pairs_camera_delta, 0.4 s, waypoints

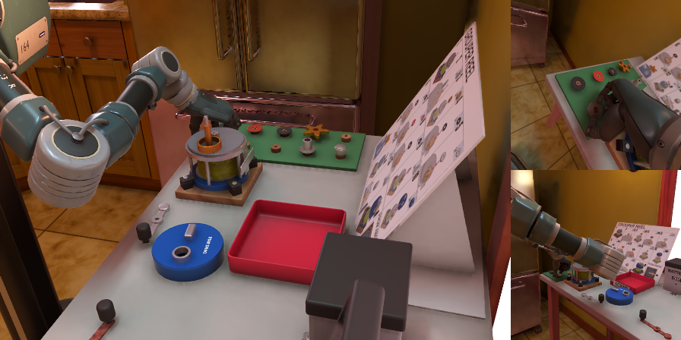R -84 -61 1145, 4 81 59, 95 -21 22, 17, tips 17 24 107, 17 68 108, 6 45 64, -10 42 57, -22 42 52. Base. Camera 554, -6 -85 -52

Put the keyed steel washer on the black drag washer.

position x=-2 y=-26 z=-25 rotation rx=+0.5 ry=+4.8 rz=+3.0 grip=-15 thumb thumb_x=+0 thumb_y=+3 thumb_z=-2 index index_x=+1 index_y=-6 index_z=-2 middle middle_x=+0 middle_y=+0 middle_z=+0 ring ring_x=+0 ring_y=+1 ring_z=+0 little little_x=+1 little_y=-1 little_z=+1
